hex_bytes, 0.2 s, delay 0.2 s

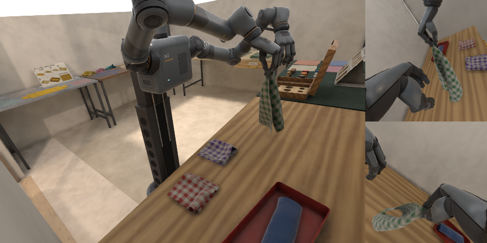R 322 199 735, 7 99 9, 80 0 -60, 0, tips 17 42 124, 24 53 126, 6 48 125, -13 48 121. L 442 205 900, -1 100 -3, 3 3 100, 36, tips 17 -20 123, 26 -73 125, 6 -73 124, -15 -73 121. Base. Camera 1379, -5 47 88, 99 11 0

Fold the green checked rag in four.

8248107AB7ED82C7FAFFF8008008008008008008008008008008008007D18537628068497CB9FA800800800800800800800800800800800800800800800
